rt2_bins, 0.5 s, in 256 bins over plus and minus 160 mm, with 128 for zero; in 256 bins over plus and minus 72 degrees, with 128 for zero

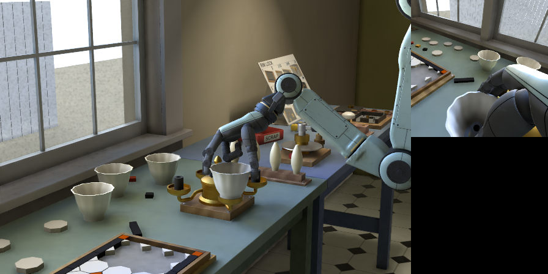R 509 -83 935, 16 45 -88, 95 -32 1, 94, tips 22 -3 150, 31 114 150, 9 106 150, -14 52 67. Base. Camera 712 1388 1377, -9 -97 -23, -100 10 0

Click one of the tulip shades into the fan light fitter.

0 128 128 117 128 128 128 83 128 132 126 128 130 127 128 129 127 128 128 128 128 128 128
